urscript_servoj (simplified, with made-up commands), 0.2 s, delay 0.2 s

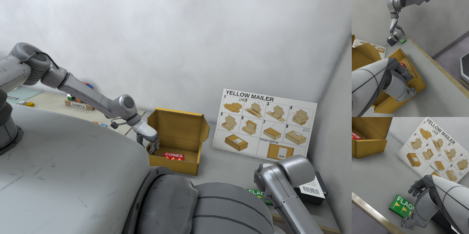R joints 1 50 -10 122 35 -71 27, 538 -414 848, 0 0 -100, 100 9 0, 71, tips 11 7 134, 25 95 135, 7 94 135, -11 95 132. L joints 84 45 -115 85 -28 27 98, 593 55 848, 0 0 -100, 1 100 0, 5, tips 17 -38 134, 25 -60 135, 7 -59 135, -11 -58 131. Torso joints 732. Base. Camera -45 -214 1437, 84 20 -50, 26 -96 6
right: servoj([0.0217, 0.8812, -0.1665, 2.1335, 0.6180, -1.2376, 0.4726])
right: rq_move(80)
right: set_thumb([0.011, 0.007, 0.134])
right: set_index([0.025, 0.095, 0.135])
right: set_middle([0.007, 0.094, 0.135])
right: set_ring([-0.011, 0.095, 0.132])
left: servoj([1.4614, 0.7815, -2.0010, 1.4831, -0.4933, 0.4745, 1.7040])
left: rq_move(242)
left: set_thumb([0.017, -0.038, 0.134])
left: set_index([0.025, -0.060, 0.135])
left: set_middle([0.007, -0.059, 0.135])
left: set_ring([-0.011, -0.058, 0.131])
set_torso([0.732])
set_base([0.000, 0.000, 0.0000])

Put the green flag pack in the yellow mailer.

right: servoj([0.0134, 0.8521, -0.1919, 2.0929, 0.5826, -1.1970, 0.4560])
right: rq_move(111)
right: set_thumb([0.013, 0.014, 0.134])
right: set_index([0.025, 0.089, 0.135])
right: set_middle([0.007, 0.088, 0.135])
right: set_ring([-0.011, 0.091, 0.132])
left: servoj([1.4623, 0.7814, -2.0016, 1.4836, -0.4937, 0.4744, 1.7047])
left: rq_move(255)
left: set_thumb([0.012, -0.053, 0.129])
left: set_index([0.024, -0.053, 0.132])
left: set_middle([0.007, -0.056, 0.134])
left: set_ring([-0.011, -0.057, 0.130])
set_base([0.000, 0.000, -0.0001])
